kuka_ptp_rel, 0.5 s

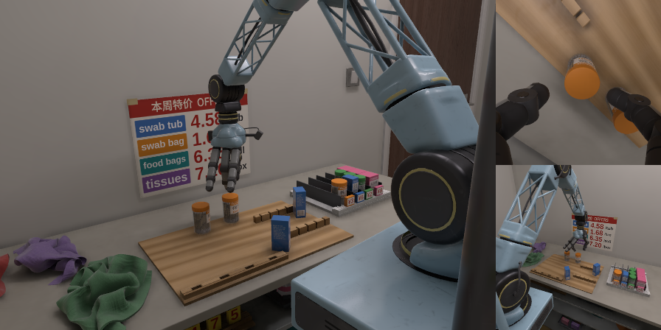R joints 10 33 7 99 -4 50 -131, 730 -58 148, -2 1 -100, -63 77 2, 64, tips 0 -45 176, 30 123 159, 0 43 178, -30 125 157. Torso joints 500. Camera -156 552 499, 76 -58 -28, -61 -79 -4

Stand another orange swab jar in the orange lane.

PTP_REL {A1 0.03, A2 0.48, A3 1.09, A4 -0.12, A5 -0.67, A6 -0.02, A7 -2.76}
GRIP(64.7)
